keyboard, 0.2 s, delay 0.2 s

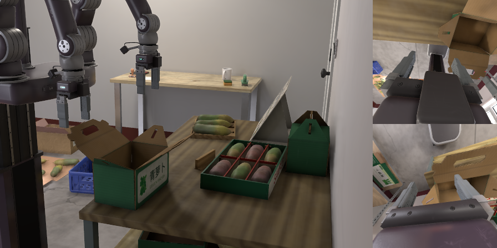R -332 344 1259, 0 100 0, 39 0 92, 94. L -130 288 1496, 0 100 0, -39 0 -92, 94. Base. Camera 599, 0 27 96, 100 -2 0

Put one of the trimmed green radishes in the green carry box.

B 1 4 -0.5
